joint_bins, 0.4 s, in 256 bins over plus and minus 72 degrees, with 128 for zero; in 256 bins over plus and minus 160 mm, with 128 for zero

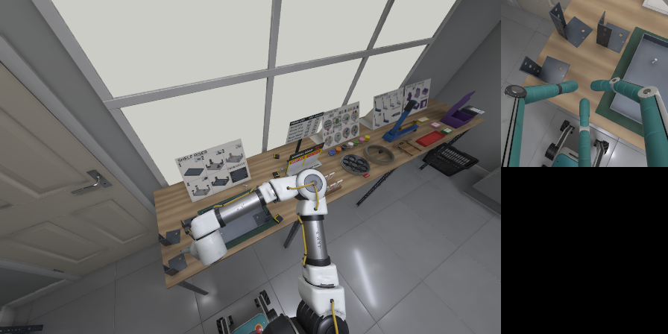R joints 129 27 -100 120 -91 66 11, 480 77 179, 43 27 -86, 0 -95 -30, 21, tips 0 -17 200, 15 8 200, -15 9 200. Torso joints 239. Base. Camera 173 -41 957, 59 -29 -75, -44 -90 0

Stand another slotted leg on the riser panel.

119 108 132 109 133 123 152 31 128 128 128 128 128 128 128 128 128 127 128 128 128
